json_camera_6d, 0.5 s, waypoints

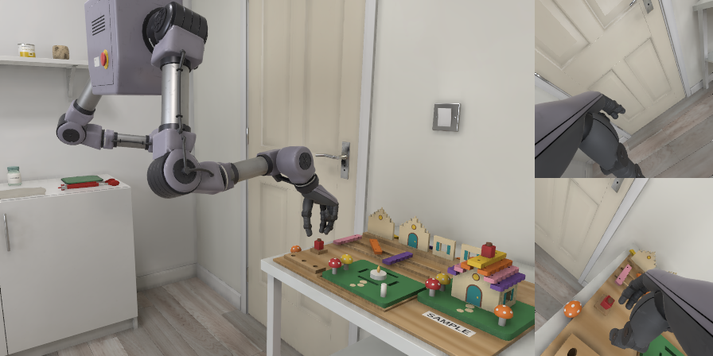R 138 145 1136, -2 100 9, 77 -4 64, 41, tips 15 19 124, 23 74 125, 5 74 125, -11 40 66, -27 38 60. L -332 29 1696, -2 98 19, -81 10 -58, 96, tips 15 12 123, 26 -105 124, 5 -106 125, -16 -106 122, -40 -102 103. Base. Camera 1237, 1 -98 -18
{"right": {"position": [0.138, 0.145, 1.136], "rotation": [-0.638, -0.087, 0.765, 0.770, -0.040, 0.637], "gripper": 0.041, "thumb": [0.015, 0.019, 0.124], "index": [0.023, 0.074, 0.125], "middle": [0.005, 0.074, 0.125], "ring": [-0.011, 0.040, 0.066], "little": [-0.027, 0.038, 0.060]}, "left": {"position": [-0.332, 0.029, 1.696], "rotation": [0.590, 0.165, -0.790, -0.807, 0.099, -0.582], "gripper": 0.096, "thumb": [0.015, 0.012, 0.123], "index": [0.026, -0.105, 0.124], "middle": [0.005, -0.106, 0.125], "ring": [-0.016, -0.106, 0.122], "little": [-0.040, -0.102, 0.103]}, "base": [0.000, 0.000, 0.000]}

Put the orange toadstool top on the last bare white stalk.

{"right": {"position": [0.082, 0.163, 1.190], "rotation": [-0.751, 0.139, 0.646, 0.643, -0.073, 0.763], "gripper": 0.041, "thumb": [0.015, 0.018, 0.124], "index": [0.023, 0.074, 0.125], "middle": [0.005, 0.074, 0.125], "ring": [-0.011, 0.040, 0.067], "little": [-0.027, 0.038, 0.060]}, "left": {"position": [-0.332, 0.029, 1.696], "rotation": [0.590, 0.163, -0.791, -0.807, 0.100, -0.582], "gripper": 0.096, "thumb": [0.015, 0.012, 0.123], "index": [0.026, -0.105, 0.124], "middle": [0.005, -0.106, 0.125], "ring": [-0.016, -0.106, 0.122], "little": [-0.040, -0.102, 0.103]}, "base": [0.000, 0.000, 0.000]}
